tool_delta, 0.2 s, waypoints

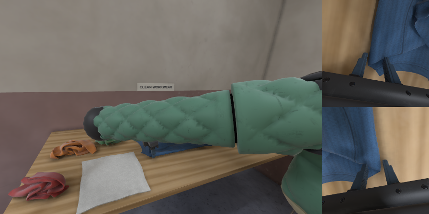R -18 509 742, 13 98 13, 45 6 -89, 35. L -125 507 946, 34 94 7, 39 -7 -92, 37. Base. Camera 531, 2 28 96, 100 -7 0

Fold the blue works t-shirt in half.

R501500503 L499500503 B500500500
